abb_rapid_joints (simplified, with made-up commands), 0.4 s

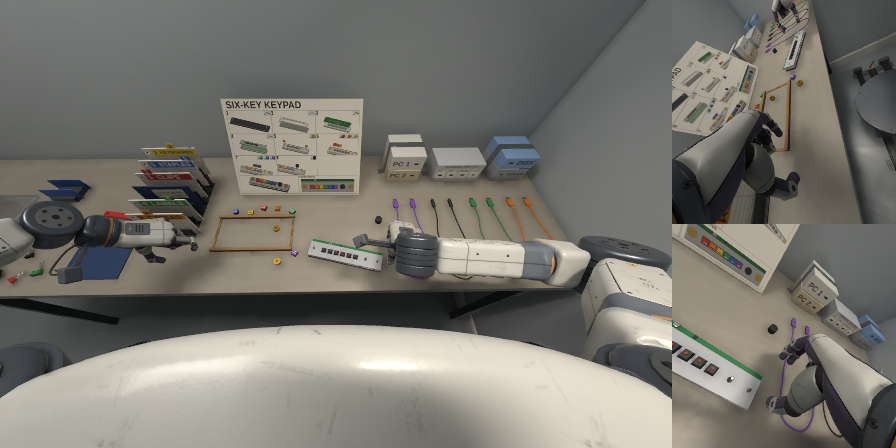R joints 48 47 -87 135 14 -96 97, 393 -155 62, 0 -1 -100, 98 -22 0, 62, tips 15 9 125, 24 85 126, 6 85 125, -10 40 66, -22 39 59. L joints 57 97 -87 110 125 -43 -76, 360 409 92, 0 0 -100, -43 90 0, 41, tips 15 -9 117, 15 -85 118, 7 -44 74, -10 -40 66, -22 -39 59. Torso joints 731. Base. Head 0 58. Camera 119 0 628, 53 0 -85, 0 -100 0
T_ROB_R: MoveAbsJ [48.0,47.4,-86.5,134.8,13.8,-96.2,96.7], v10, fine, tool0;
T_ROB_R: g_MoveTo 61.6;
T_ROB_R: Set_thumb [15.3,8.8,124.5];
T_ROB_R: Set_index [24.1,85.3,125.7];
T_ROB_R: Set_middle [5.7,85.3,124.9];
T_ROB_R: Set_ring [-9.9,40.1,66.1];
T_ROB_R: Set_little [-21.6,38.6,59.5];
T_ROB_L: MoveAbsJ [57.5,96.7,-87.1,110.0,124.9,-43.3,-76.4], v10, fine, tool0;
T_ROB_L: g_MoveTo 41.0;
T_ROB_L: Set_thumb [14.9,-8.6,117.4];
T_ROB_L: Set_index [14.9,-85.4,118.4];
T_ROB_L: Set_middle [6.6,-43.8,74.1];
T_ROB_L: Set_ring [-9.7,-40.5,65.9];
T_ROB_L: Set_little [-21.6,-39.4,59.2];
Set_torso [731.3];
Set_base [0.0,0.0,0.0];
Set_head [0.0,58.0];

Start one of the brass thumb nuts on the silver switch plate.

T_ROB_R: MoveAbsJ [51.8,44.0,-90.1,133.3,15.1,-83.5,80.9], v150, fine, tool0;
T_ROB_R: g_MoveTo 30.9;
T_ROB_R: Set_thumb [15.3,25.3,124.7];
T_ROB_R: Set_index [24.1,70.1,125.8];
T_ROB_R: Set_middle [6.5,69.3,125.7];
T_ROB_R: Set_ring [-10.0,40.2,66.2];
T_ROB_R: Set_little [-20.9,38.7,58.7];
T_ROB_L: MoveAbsJ [57.5,96.6,-87.1,110.0,124.8,-43.3,-76.3], v10, fine, tool0;
T_ROB_L: g_MoveTo 40.9;
T_ROB_L: Set_thumb [14.9,-8.5,117.4];
T_ROB_L: Set_index [15.0,-85.2,118.4];
T_ROB_L: Set_middle [6.6,-43.1,73.7];
T_ROB_L: Set_ring [-9.7,-40.7,65.2];
T_ROB_L: Set_little [-21.5,-39.6,58.5];
Set_base [0.0,0.2,0.0];
Set_head [0.1,58.0];
